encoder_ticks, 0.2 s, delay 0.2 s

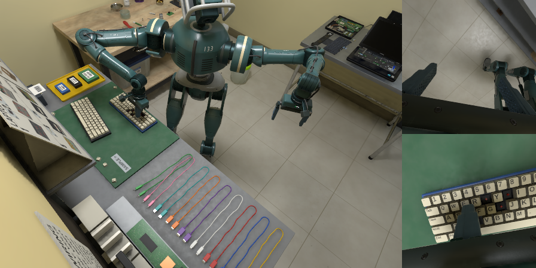R joints 101 62 -125 139 -117 73 -69, 318 -244 854, 16 -9 -98, -49 -87 0, 0. L joints 32 102 -16 109 105 -102 16, 321 472 1069, 0 0 -100, 0 -100 0, 110. Torso joints 374. Base. Camera 1074 210 1825, -60 -8 -80, -24 97 8
3192,2753,630,3626,719,2883,1258,0,2412,3205,1869,3290,3245,885,2230,110,374,0,0,2048

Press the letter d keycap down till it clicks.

3198,2754,635,3614,735,2881,1243,0,2408,3202,1877,3289,3243,880,2232,110,373,0,0,2048
